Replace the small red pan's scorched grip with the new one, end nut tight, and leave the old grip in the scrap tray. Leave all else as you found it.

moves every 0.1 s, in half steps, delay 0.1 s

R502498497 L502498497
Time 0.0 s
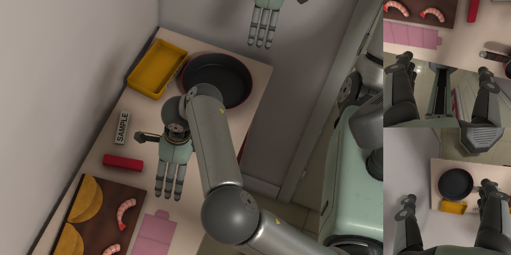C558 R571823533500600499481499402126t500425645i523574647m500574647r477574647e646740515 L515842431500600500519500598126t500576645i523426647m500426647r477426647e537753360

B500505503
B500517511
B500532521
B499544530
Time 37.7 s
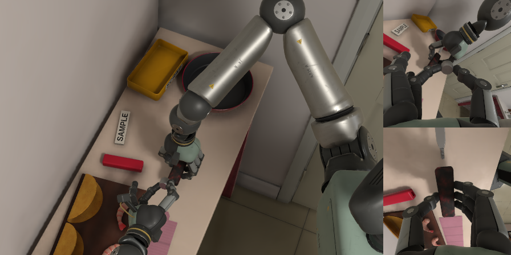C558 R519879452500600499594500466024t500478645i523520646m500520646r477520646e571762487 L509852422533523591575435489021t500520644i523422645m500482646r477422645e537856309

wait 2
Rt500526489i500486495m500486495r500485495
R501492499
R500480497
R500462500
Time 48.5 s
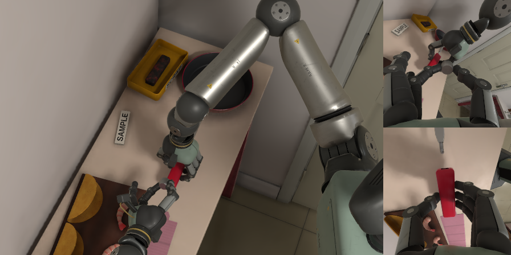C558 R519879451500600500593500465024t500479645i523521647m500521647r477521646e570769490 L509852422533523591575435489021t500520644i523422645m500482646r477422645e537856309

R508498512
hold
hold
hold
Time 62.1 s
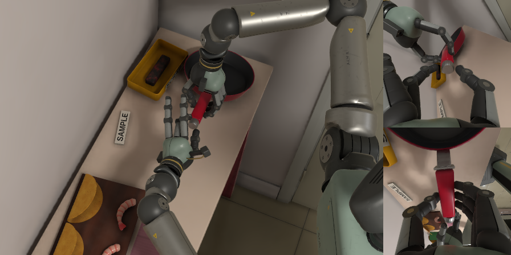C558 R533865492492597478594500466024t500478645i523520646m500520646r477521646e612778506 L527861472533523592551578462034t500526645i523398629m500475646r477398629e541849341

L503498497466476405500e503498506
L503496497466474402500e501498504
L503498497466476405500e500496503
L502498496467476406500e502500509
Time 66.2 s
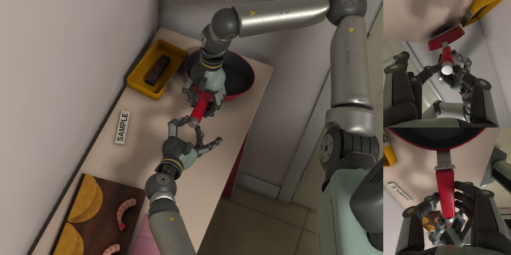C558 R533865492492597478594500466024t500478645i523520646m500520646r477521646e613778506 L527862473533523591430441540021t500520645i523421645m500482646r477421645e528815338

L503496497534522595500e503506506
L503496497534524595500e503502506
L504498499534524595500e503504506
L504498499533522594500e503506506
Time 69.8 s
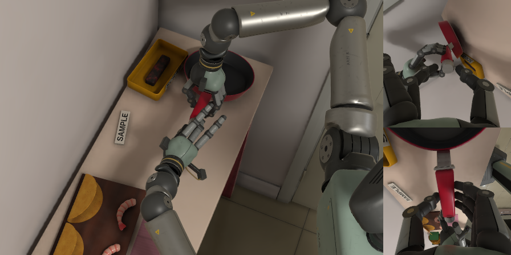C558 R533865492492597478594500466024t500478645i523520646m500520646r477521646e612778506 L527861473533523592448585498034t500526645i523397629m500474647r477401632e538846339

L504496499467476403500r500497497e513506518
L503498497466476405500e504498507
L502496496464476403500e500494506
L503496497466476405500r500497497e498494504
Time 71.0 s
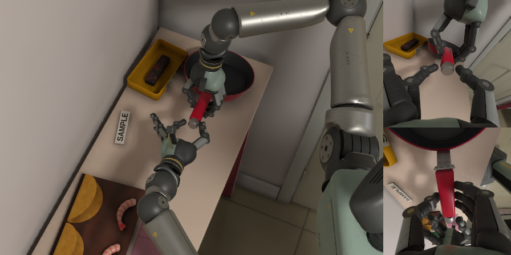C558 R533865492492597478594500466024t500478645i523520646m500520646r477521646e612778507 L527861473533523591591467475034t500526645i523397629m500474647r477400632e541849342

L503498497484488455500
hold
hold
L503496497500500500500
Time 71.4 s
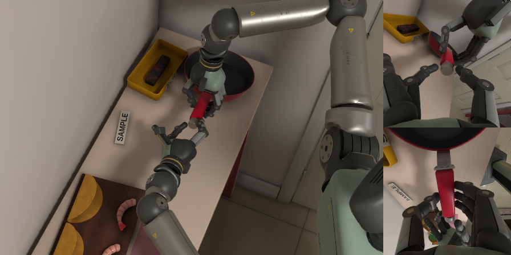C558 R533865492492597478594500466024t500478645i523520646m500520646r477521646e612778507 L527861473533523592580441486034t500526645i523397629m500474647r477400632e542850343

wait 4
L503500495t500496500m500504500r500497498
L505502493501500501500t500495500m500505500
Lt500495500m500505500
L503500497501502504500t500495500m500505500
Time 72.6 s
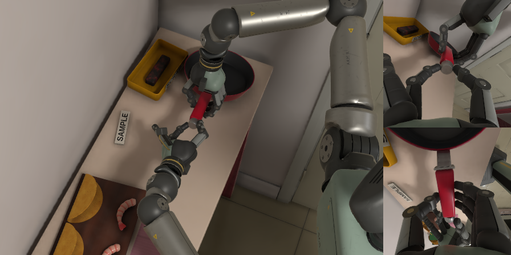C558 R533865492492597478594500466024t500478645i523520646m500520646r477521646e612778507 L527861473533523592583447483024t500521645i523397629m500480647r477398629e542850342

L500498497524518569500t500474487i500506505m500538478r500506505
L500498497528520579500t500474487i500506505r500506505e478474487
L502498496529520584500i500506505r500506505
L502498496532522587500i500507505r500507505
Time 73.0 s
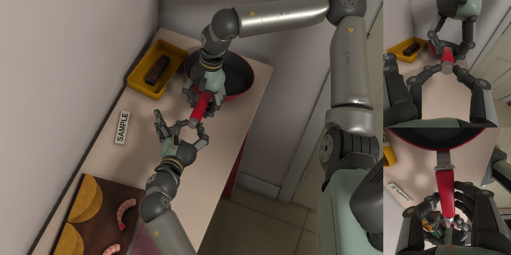C558 R533865492492597478594500466024t500478645i523520646m500520646r477521646e612778507 L527862473533523592594496467020t500519644i523404635m500482646r477404635e539847339

L503496497531522585500i500507504m500538479r500507504
L500498497532522587500t500475488i500505503r500506504
L501498499531522585500i500506504r500506504
L503496497531520585500i500507504r500506503e482466492
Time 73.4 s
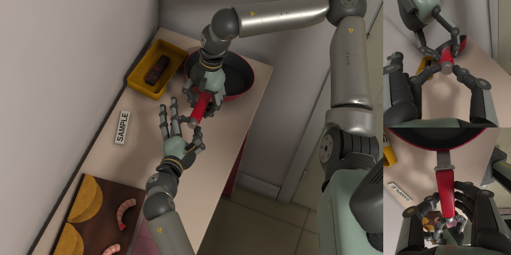C558 R533865492492597478594500466024t500478645i523520646m500520646r477521646e612778506 L527862473533522592568562460020t500519644i523412640m500482646r477412640e535842336

L502496496531522585500i500505503r500503501
L503496497531522585500
L501496499531520585500i500501500r500503501
L501496499531520585500r500505502
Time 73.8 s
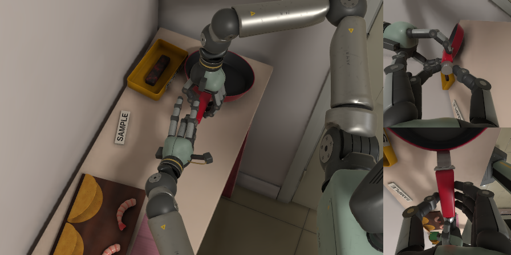C558 R533865492492597478594500466024t500478645i523520646m500520646r477521646e612778506 L527862473533522592510596473020t500519644i523418644m500482646r477417643e531835334

L503496497527518575500
L503496497522516564500i500503501
L503496497519514558500
L503496497518514556500
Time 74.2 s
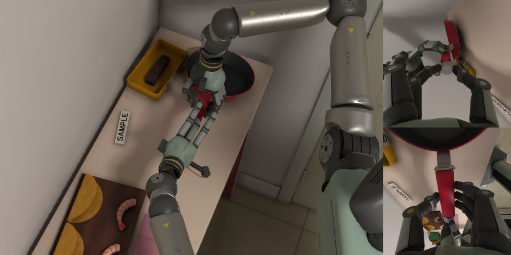C558 R533865492492597478594500466024t500478645i523520646m500520646r477521646e613778506 L527862473533522592453588496020t500519644i523419644m500482646r477421644e530830334

L503496497521514556500e497472508
L503496497521514556500
L503496497519514558500
L503496497520512555500
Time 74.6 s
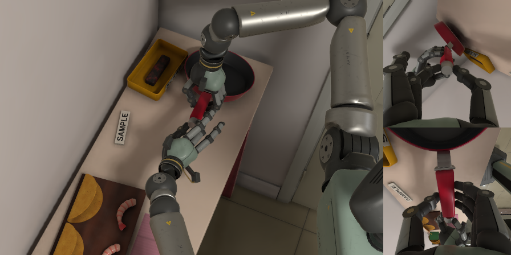C558 R533865492492597478594500466024t500478645i523520646m500520646r477521646e613778506 L527862473534522591421559515020t500519644i523421645m500482646r477422645e528824335

L503496497521512556500
L503496497521514556500
L503496497520514555500
L503496497520512555500
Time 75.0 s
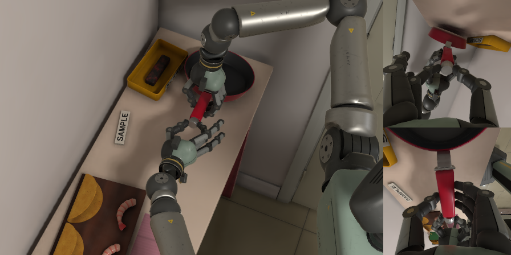C558 R533865492492597478594500466024t500478645i523520646m500520646r477521646e613778506 L527861473534522592406517530020t500519644i523421645m500482646r477422645e528820336

L503496497521512556500
L504498496521514556500
L503498497519514558500
L503498497519514558500
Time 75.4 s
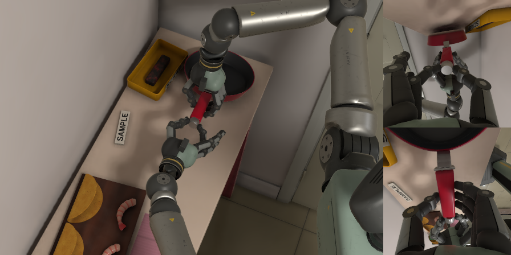C558 R533865492492597478594500466024t500478645i523520646m500520646r477521646e613778506 L527861473533522592412472539020t500519644i523421645m500482646r477422645e528816338

L503498497521514556500e503502506
L504496496521514556500e500512497
L504496496521512556500
L503498497521514556500e501504501
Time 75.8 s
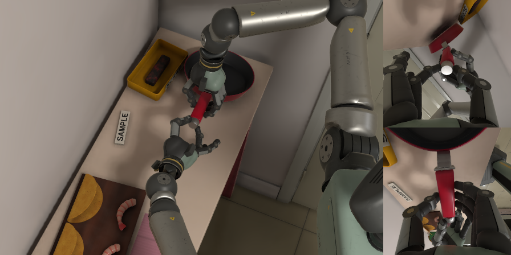C558 R533865492492597478594500466024t500478645i523520646m500520646r477521646e613778507 L527862473533523591438433540020t500519644i523421645m500482646r477422645e529815338

L503498497521514556500e501510501
L503498497522514558500
L503498497521514556500e503500506
L504498496519514558500e501504501
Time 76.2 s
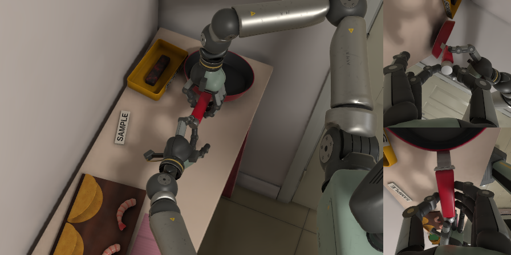C558 R533865492492597478594500466024t500478645i523520646m500520646r477521646e613778506 L527862473533522592477408531020t500519644i523421645m500482646r477422645e529815339

L504498496519514558500e501506501
L503498497521514556500e501506501
L503498497521514556500
L503498497521514556500e503506506
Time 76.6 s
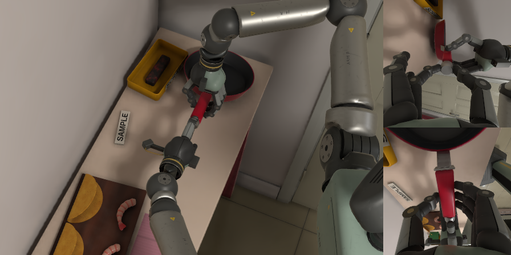C558 R533865492492597478594500466024t500478645i523520646m500520646r477521646e613778507 L527862473533523591521404516020t500519644i523421645m500482646r477422645e529815338

L503498497521514556500e501512501
L503500497522514558500
L503498497521514559500e503502506
L503498497520514555500
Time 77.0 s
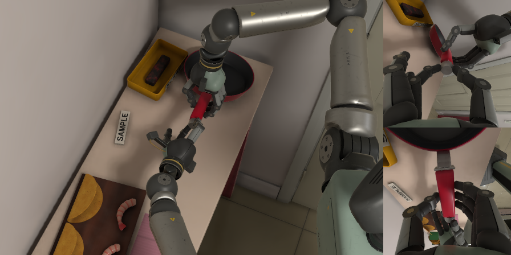C558 R533865492492597478594500466024t500478645i523520646m500520646r477521646e613779506 L527862473533522592561421497020t500519644i523421645m500482646r477422645e529815339

L503498497515510540500
L503498497510506526500
R503498497500500500500 L503498497500500497500
R503498497
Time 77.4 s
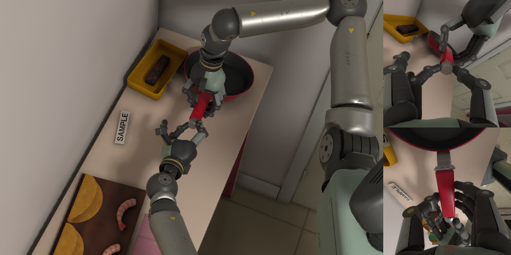C558 R533865492492597479594500466024t500478645i523520646m500521646r477521646e613778507 L527862473533523592581444485020t500519644i523421645m500482646r477422645e529814339

hold
hold
hold
L503496497505504514500
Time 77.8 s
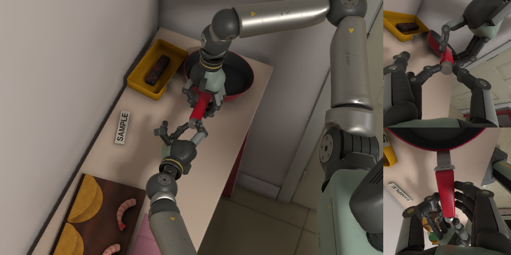C558 R533865492492597479594500466024t500478645i523520646m500520646r477521646e613778507 L527862473533523592578439486020t500519644i523421645m500482646r477422645e529814339

L503496497509506525500
L503496497506504516500
L503496497503502506500
hold
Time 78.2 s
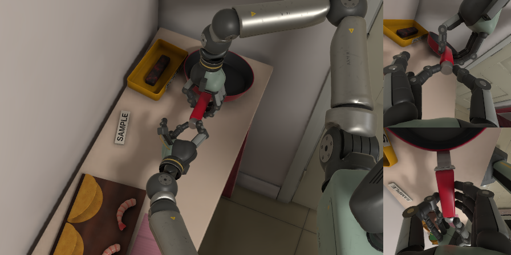C558 R533865492492597479594501466024t500478645i523520646m500521646r477521646e613778507 L527862473533523591584449482020t500519644i523421645m500482646r477422645e529813340

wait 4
L504496499
hold
hold
Lt500481492m500530486
Lt500493498m500511497
Lt500501500m500500501
L502496496m500500499
L498494486t500501500m500500499
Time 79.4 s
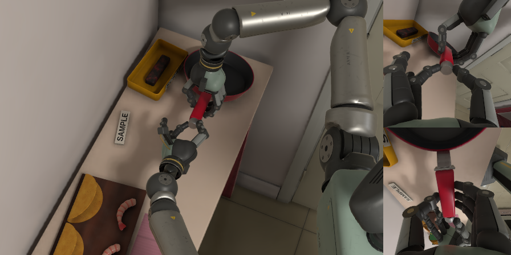C558 R533865492492597479594501466024t500478645i523520646m500520646r477521646e613778507 L527862473533523591584449482022t500520644i523421645m500480647r477422645e529813340

L494490473t500501500
L487482455t500503500m500499500
L481476439t500507500i500492496m500495500r500492496
R502504493504500499500 L477466432t500511500i500486492m500491500r500487493
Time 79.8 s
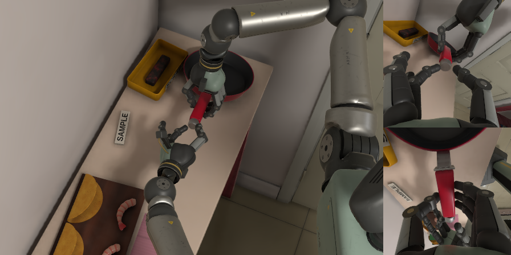C558 R533865492492597478594500466024t500478645i523520646m500520646r477521646e613779507 L526860468533523591584449482025t500521644i523421645m500479646r477422645e527810335

R499514487509500498500e478488496 L478460431t500511500i500486492m500490500r500486492
R495526480514500495500e462478491 L483466445i500487491r500487491
R494534476517500492500e448482490 L491478465t500505500i500489492r500489492
R494538476517500492500 L497490484i500491493r500492494
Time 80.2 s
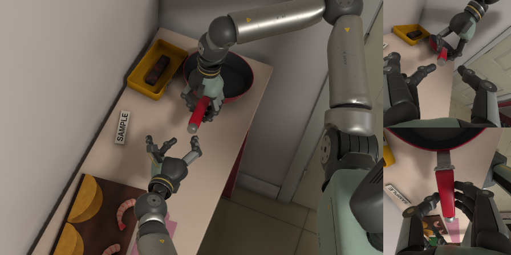C558 R532869490494599485594500466024t500478645i523520646m500520646r477521646e608776506 L521853455533523592585450482045t500532644i523407636m500469646r477407637e524802322

R495534483517500495500 Lr500495496
R499526487513500496500 Lr500497497
R502516490510500496500
R502508493 L503496497r500498499
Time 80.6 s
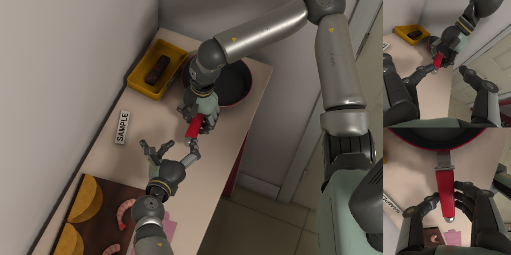C558 R531878486499600497594500466024t500478645i523520646m500520646r477521646e598774504 L520852453533523591584449482049t500534644i523398630m500468646r477399630e524802321

hold
hold
hold
hold
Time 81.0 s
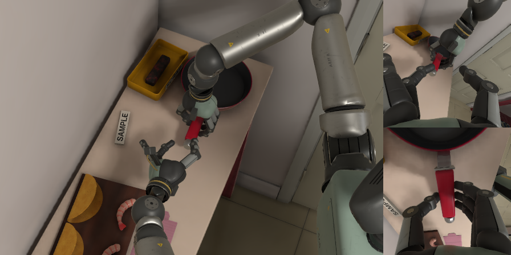C558 R531879486500600499594500466024t500478645i523520646m500520646r477521646e595773503 L520852453533523591584450482049t500534644i523398630m500468646r477397629e524802321

hold
R503498497
L503500497
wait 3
R501496499
hold
hold
R503496497
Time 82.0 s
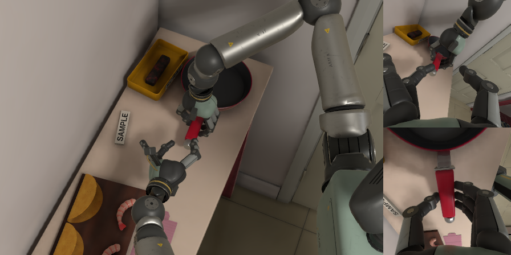C558 R531879486500600499594499466024t500478645i523520646m500520646r477521646e595773503 L520852453533523591584450482049t500534644i523398630m500468646r477397629e524802321

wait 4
R501498499t500518493i500490496m500489496r500490497
R501500499t500505498i500497499m500497499r500497499
Rt500499500i500501500m500501500r500501500
hold
R504490499t500499500i500501500m500501500r500501500 L501498499
R504480499i500501500m500501500r500501500
R501470499t500497500i500503500m500503500r500503500
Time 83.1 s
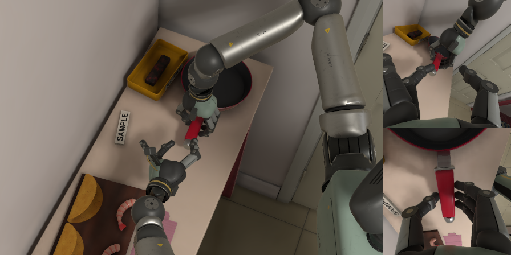C558 R531879486500600499594499466029t500476645i523522646m500522646r477522646e596773503 L520852453533523591584450482049t500534644i523398630m500468646r477397629e524802321

R501458499t500493499i500506500m500507500r500507500
R503442497t500490499i500509500m500510500r500510500
R503430497t500489500i500511500m500512500r500512500
R504426499t500488500i500512500m500512500r500512500e512460481
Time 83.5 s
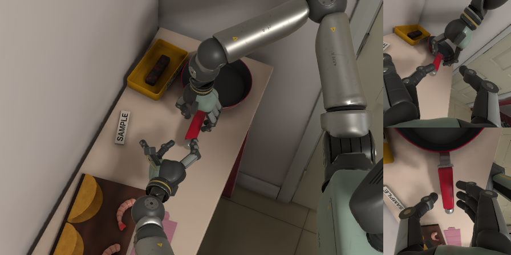C558 R531870486500600499594500466040t500470645i523528647m500528646r477528646e598769502 L520852453533523591584450482049t500534644i523398630m500468646r477397629e524802321

R504432499t500488500i500512500m500512500r500512500e512448471
R504450499m500507500r500508500e506456473
R501468499m500504500r500504500
hold
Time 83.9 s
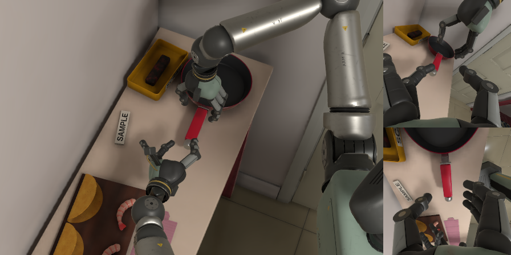C558 R531856486500600499594500466066t500458645i523541647m500542646r477542646e602760497 L520852453534523591584450482049t500534644i523398630m500468646r477397629e524802321

R501496499
hold
hold
hold
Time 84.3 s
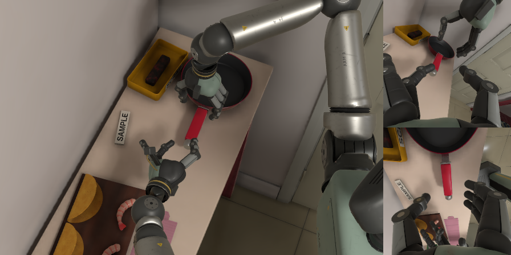C558 R531854486500600499594499466069t500456645i523542647m500543646r477543646e602759496 L520852453534523591584450482049t500534644i523398630m500468646r477397629e524802321

hold
hold
hold
hold
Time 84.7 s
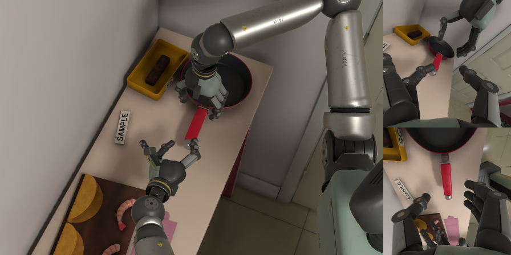C558 R531854486500600499594500466069t500456645i523542647m500543646r477543646e602759496 L520852453533523591584450482049t500534644i523398630m500468646r477397629e524802321

hold
hold
hold
hold
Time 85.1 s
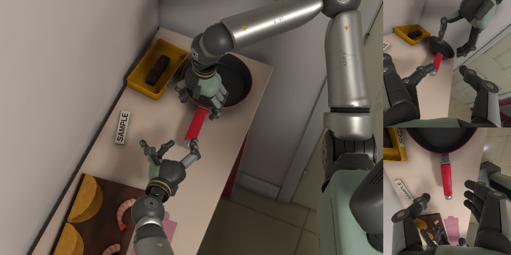C558 R531854486500600499594500466069t500456645i523542647m500543646r477543646e602759496 L520852453533523591584450482049t500534644i523398630m500468646r477397629e524802321

done
